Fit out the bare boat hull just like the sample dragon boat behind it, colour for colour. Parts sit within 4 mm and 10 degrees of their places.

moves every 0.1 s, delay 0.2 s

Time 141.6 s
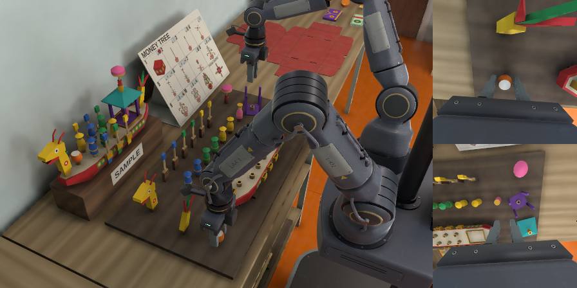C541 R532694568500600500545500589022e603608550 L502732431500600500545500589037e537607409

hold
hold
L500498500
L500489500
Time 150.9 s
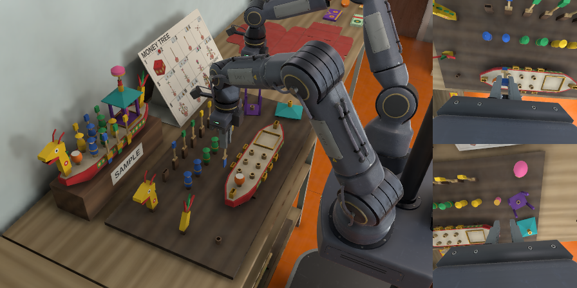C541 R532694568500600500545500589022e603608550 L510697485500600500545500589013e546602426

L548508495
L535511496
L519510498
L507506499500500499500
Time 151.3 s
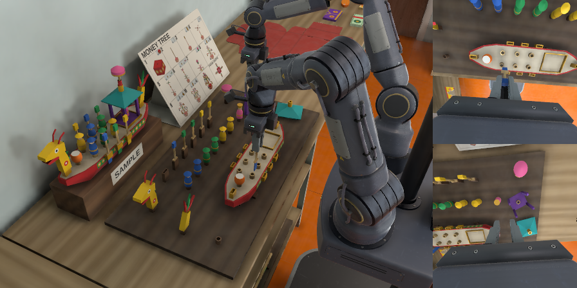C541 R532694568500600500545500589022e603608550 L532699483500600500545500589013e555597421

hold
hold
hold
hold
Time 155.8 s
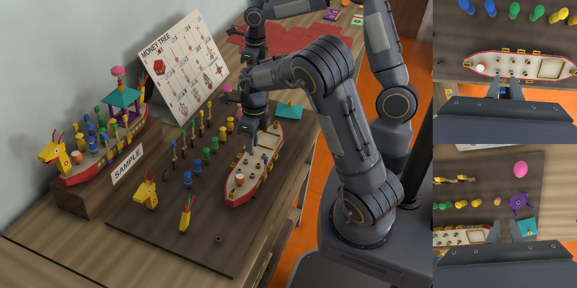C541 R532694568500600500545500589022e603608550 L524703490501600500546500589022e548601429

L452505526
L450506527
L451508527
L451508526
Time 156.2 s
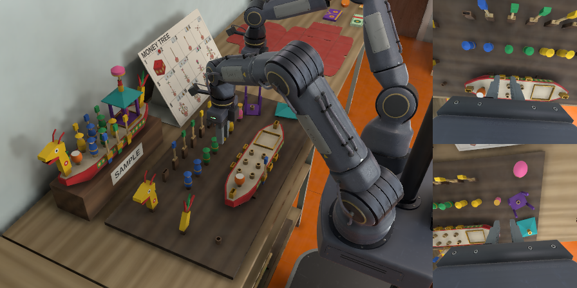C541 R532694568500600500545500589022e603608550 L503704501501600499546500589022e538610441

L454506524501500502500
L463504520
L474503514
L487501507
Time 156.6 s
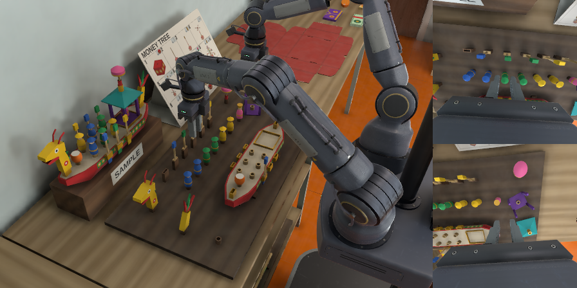C541 R532694569500600500545500589022e604608550 L483708513501600500546500589022e528626453

L496500502
L500499500
hold
hold
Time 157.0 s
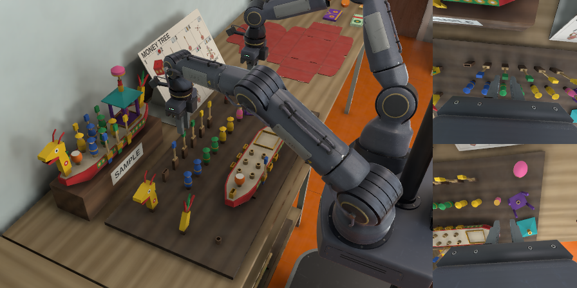C541 R532694568500600500545500589022e604608550 L475709517500600500546500589022e526634458

hold
L501508500500499500500
L501516500
L501517499
L501511499
L501505499
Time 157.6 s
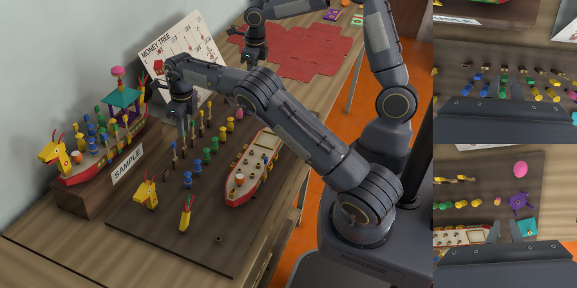C541 R532694568500600500545500589022e604608550 L475712517500600500545500589022e525635459

hold
hold
L501499499500500500488
hold
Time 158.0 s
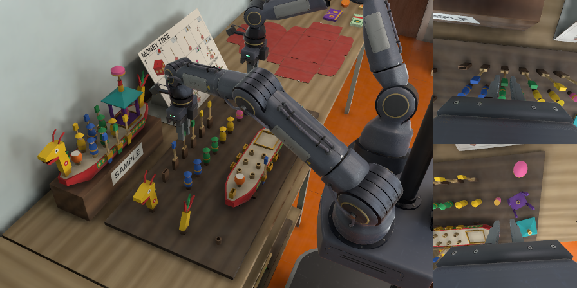C541 R532694568500600500545500589022e604608550 L475715517500600500545500589022e525636459

hold
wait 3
L501499499
L501494499
L501488499
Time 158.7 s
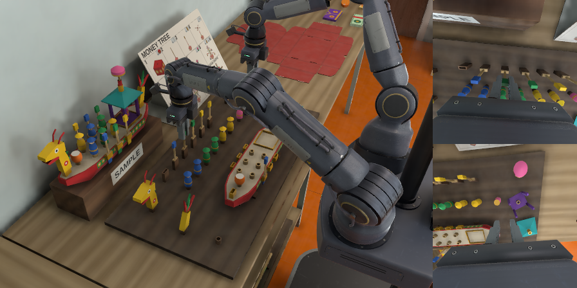C541 R532694568500600500545500589022e604608550 L475715517500600500545500589013e525636459

L501478499
L502471499
L507467497
L516468494
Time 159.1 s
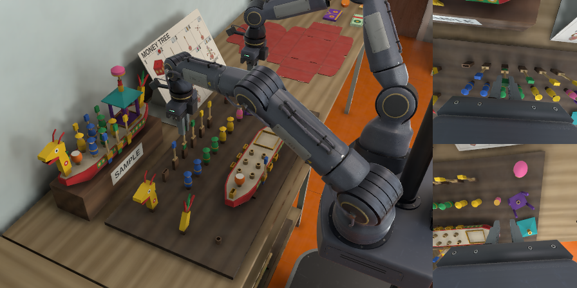C541 R532694568500600500545500589022e604608550 L475709517500600500545500589013e525634459

L530472488
L543477484
L550486482
L553494481e520469474
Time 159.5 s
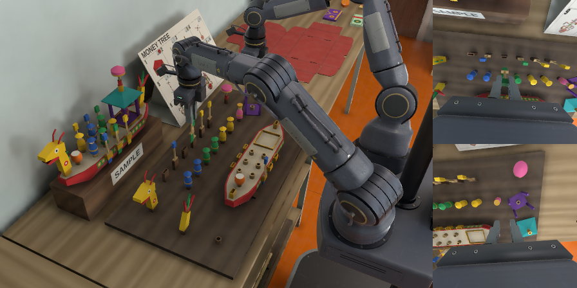C541 R532694568500600500545500589022e604608550 L484697514500600500545500589013e530624454

L553499481
L553499481
L553499481500500499500
L553501480
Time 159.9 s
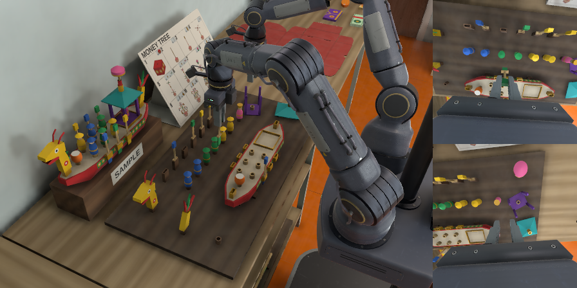C541 R532694568500600500545500589022e603608550 L506694506499600500545500589013e540609443

L554506480
L552510482499500499500
L547513483
L538514486
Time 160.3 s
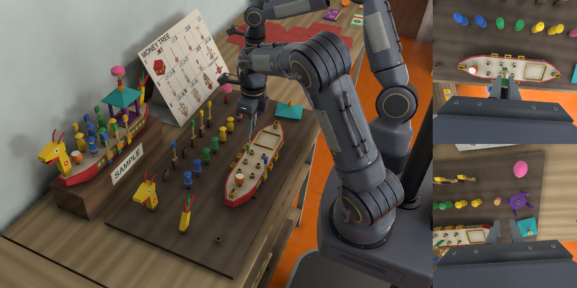C541 R532694568500600500545500589022e603608550 L528696498500600500545500589013e550601433

L525512491
L512507495
L505503498
hold
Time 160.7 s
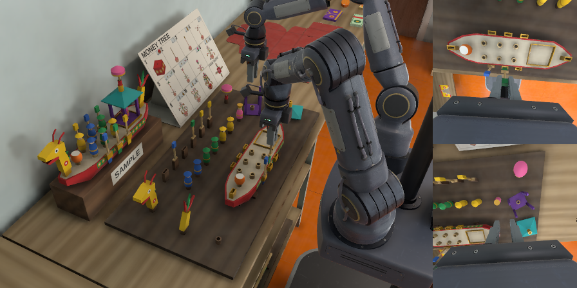C541 R532694568500600500545500589022e603608550 L542701493500600499545500589013e555598430

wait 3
L500500499
L500502499
L500504500
L501505500
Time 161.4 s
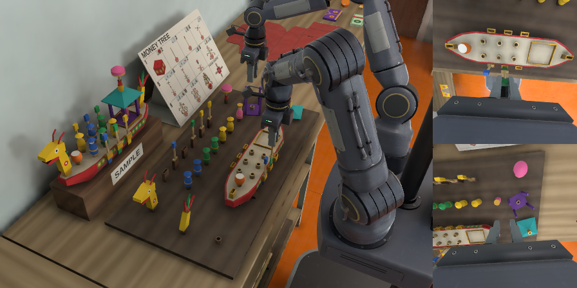C541 R532694568500600500545500589022e603608550 L542702493501600499545500589013e555598431

L501505499
L501505499501501500500
L500505499
L500505499500500499500
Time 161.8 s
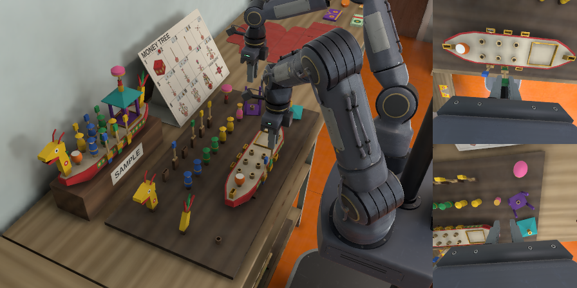C541 R532694568500600500545500589022e603608550 L542704493501600500545500589013e554599432

L501505499
L501505499
L501505499
L501506499
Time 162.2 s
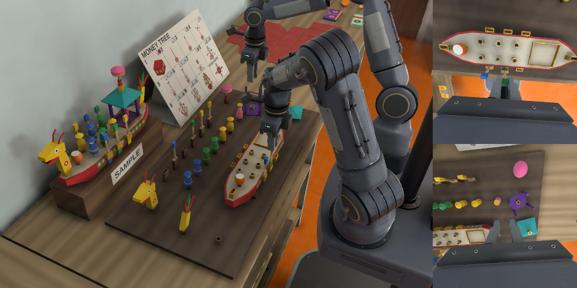C541 R532694568500600500545500589022e603608550 L542707493501600500545500589013e553599433

L500506499
L500505499
L500505499
L501505499
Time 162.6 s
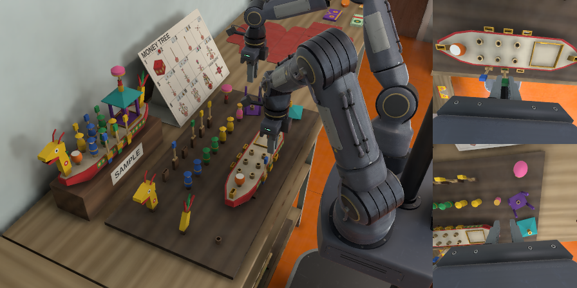C541 R532694568500600500545500589022e603608550 L542709493502600500545500589013e553600435

L501505499
L501504500
L501503499
hold
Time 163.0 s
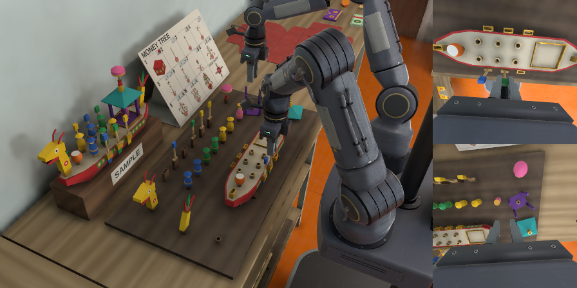C541 R532694568500600500545500589022e603608550 L542712493502600500545500589013e552600436

hold
hold
L500500499500500500510
L500500499500500500509
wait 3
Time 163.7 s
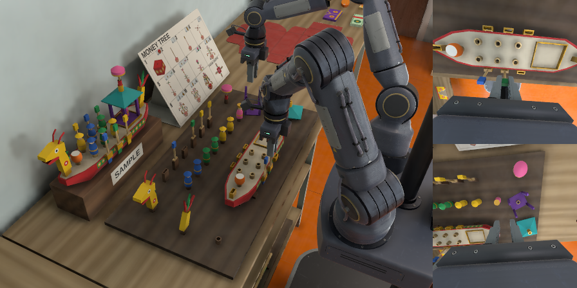C541 R532694568500600500545500589022e603608550 L542712493502600500545499589013e552601436

L501499500
L501492500
L501481499
L497477498
